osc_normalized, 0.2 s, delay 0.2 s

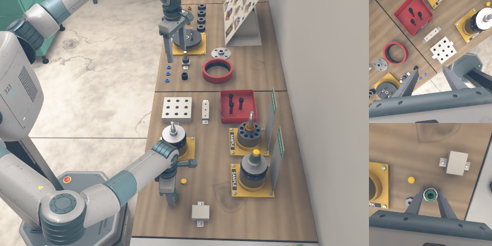R 638 -220 18, 0 0 -100, 0 -100 0, 45. L 638 305 251, 0 0 -100, -51 -86 0, 80. Base. Camera 783 -798 1094, -8 65 -76, 100 5 -6

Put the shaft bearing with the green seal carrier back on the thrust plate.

[-0.005, 0.098, 0.255, 0.000, 0.000, 0.000, 0.45, 0.000, 0.000, 0.000, 0.000, 0.000, 0.000, -0.25, 0.000, 0.000, 0.000]
